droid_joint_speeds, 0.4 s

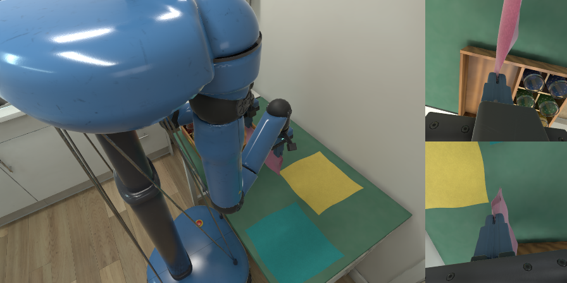R joints -23 -5 123 -4 -111 -68, 390 -96 202, 14 -1 -99, -99 0 -14, 2. L joints -22 -5 124 -3 -111 -70, 391 103 203, 14 0 -99, -99 0 -14, 2. Torso joints 774. Base. Camera -97 -540 920, 30 63 -71, 87 -49 -7

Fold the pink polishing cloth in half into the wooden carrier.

[-0.17, 0.32, -0.36, -0.02, 0.02, 0.16, 0.98, 0.39, 0.13, -0.14, 0.06, 0.02, -0.37, 0.98, 0.000, 0.000, 0.000, 0.000]
